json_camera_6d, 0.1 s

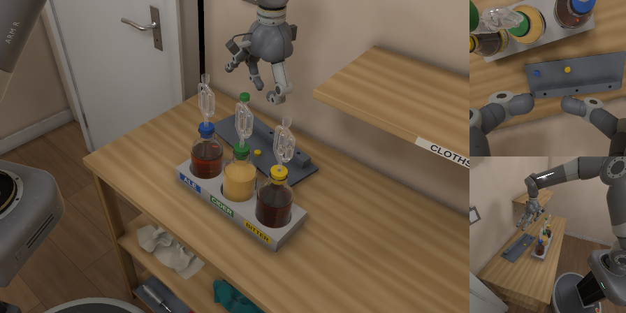R 71 -148 885, -1 74 67, -47 -60 65, 31, tips 0 -29 158, 30 125 157, 0 26 160, -30 124 157. Base. Camera 754, 3 -74 -67
{"arm": {"position": [0.071, -0.148, 0.885], "rotation": [-0.885, 0.305, -0.352, -0.466, -0.599, 0.652], "gripper": 0.031, "thumb": [0.000, -0.029, 0.158], "index": [0.030, 0.125, 0.157], "middle": [0.000, 0.026, 0.160], "ring": [-0.030, 0.124, 0.157]}, "base": [0.000, 0.000, 0.000]}

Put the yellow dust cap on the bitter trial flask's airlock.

{"arm": {"position": [0.073, -0.128, 0.932], "rotation": [-0.855, 0.341, -0.391, -0.519, -0.580, 0.628], "gripper": 0.031, "thumb": [0.000, -0.029, 0.157], "index": [0.030, 0.125, 0.157], "middle": [0.000, 0.026, 0.160], "ring": [-0.030, 0.124, 0.157]}, "base": [0.000, 0.000, 0.000]}
